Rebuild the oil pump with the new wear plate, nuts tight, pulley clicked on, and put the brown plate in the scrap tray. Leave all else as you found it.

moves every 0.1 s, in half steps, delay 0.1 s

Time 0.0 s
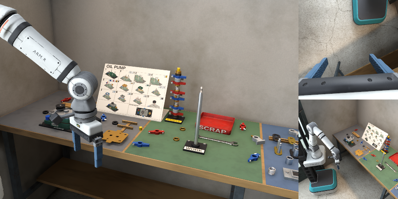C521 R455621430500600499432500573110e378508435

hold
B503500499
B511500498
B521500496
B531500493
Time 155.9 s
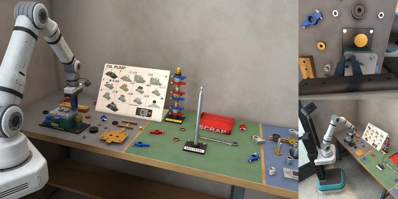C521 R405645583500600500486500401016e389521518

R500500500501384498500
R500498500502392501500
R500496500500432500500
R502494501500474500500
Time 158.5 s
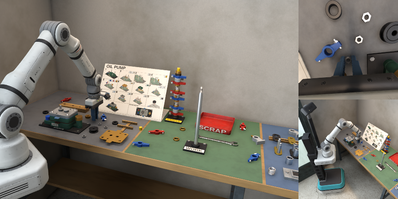C521 R429666594500600500463500407016e404540534

hold
hold
R500504500500500500512
hold
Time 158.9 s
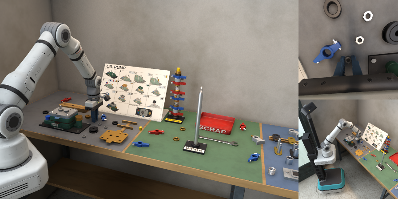C521 R429668595500600500463500407016e404541535

hold
hold
R498502496
hold
R498492496
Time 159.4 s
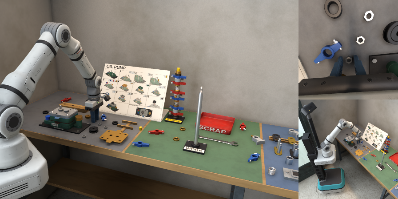C521 R429668595500600501463501407028e404541535

R498470496
R498442499
R500420500
R494410498
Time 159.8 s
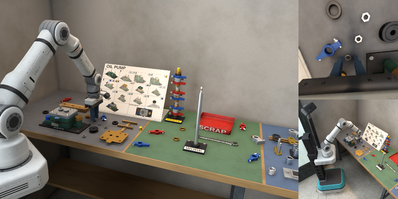C521 R429662594500600501463501407028e403537533

R485408494
R463422486
R438444481497498500500
R415462475
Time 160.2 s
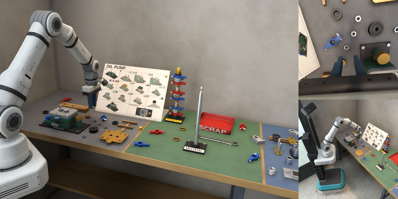C521 R426644593500600501463501407028e398528524

R400470469
R393474464500498500500
R392476466
R401480470
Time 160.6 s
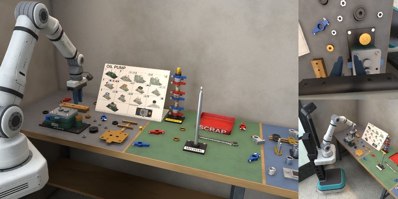C521 R406637587501600500464500407028e388520517

R417482476
R438494481499498502500
R460512487
R479520492
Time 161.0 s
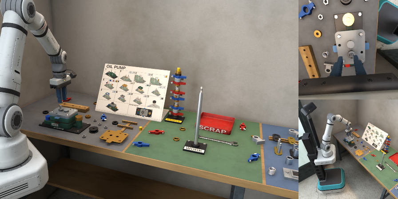C521 R389634582501600500465500406028e380515511

hold
hold
hold
R499502502502500501540
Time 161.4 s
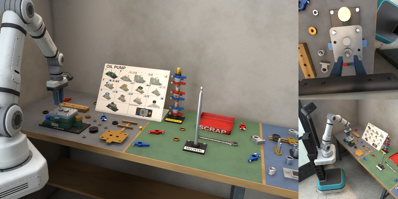C521 R386636581500600500465500406028e379516511

R499504502502500501540
R500504500500500500540
R500502500500500500540
R500502500500500500540
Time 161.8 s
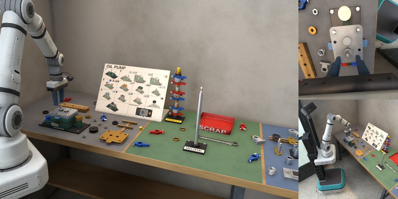C521 R386637581500600500465500406043e379516512

R500502500500500500540
R500504500500500500540
R500506500500500500540
R500512500
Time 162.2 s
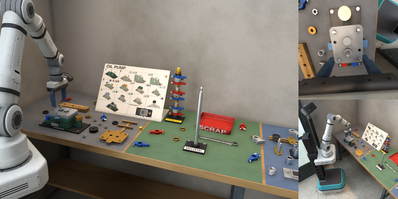C521 R386638582500600500465500406079e379516512

R500520500
R500536500
R500548500
R500554500
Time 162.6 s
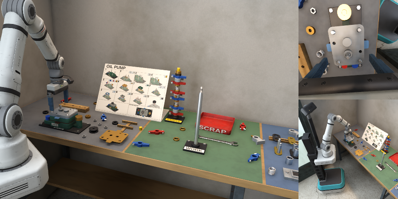C521 R386642581500600500465500406110e379518515

R499552502
R500544500
R500534500
R500518500
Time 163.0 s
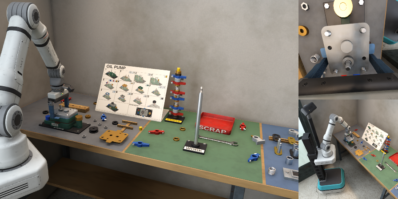C521 R386653582500600500465500406110e380522521

R500506500
hold
hold
R500500500500500500460
R500500500500500500460
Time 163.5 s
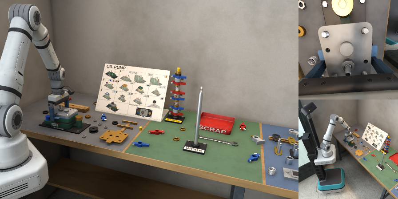C521 R386655582500600500465500406110e380523523

R500500500500500500460
R500500500500500500460
R500498500500500500490
R500498500500500500490
